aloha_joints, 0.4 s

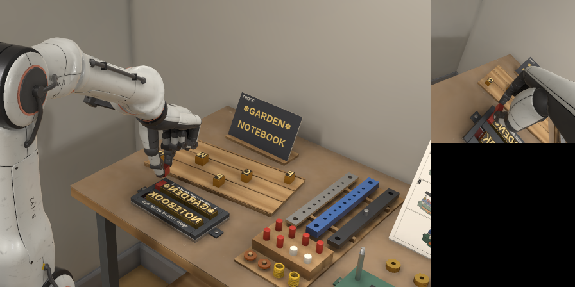R joints -18 -4 125 -12 22 2, 560 179 71, 4 1 -100, 96 27 4, 7, tips 22 48 177, 22 88 178, 10 64 89, -15 60 79, -31 59 72. Torso joints 380. Base. Camera -347 -662 870, 68 52 -52, 62 -78 3
[-0.319, -0.069, 2.186, -0.204, 0.392, 0.035, 0.05, 0.022, 0.048, 0.177, 0.022, 0.088, 0.178, 0.010, 0.064, 0.089, -0.015, 0.060, 0.079, -0.031, 0.059, 0.072, 0.380, 0.000, 0.000, 0.000]

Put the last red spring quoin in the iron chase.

[-0.470, -0.141, 2.267, -0.773, 0.538, 0.779, 0.00, 0.022, 0.060, 0.173, 0.024, 0.075, 0.174, 0.010, 0.064, 0.089, -0.015, 0.061, 0.079, -0.030, 0.059, 0.073, 0.380, 0.000, 0.000, 0.000]
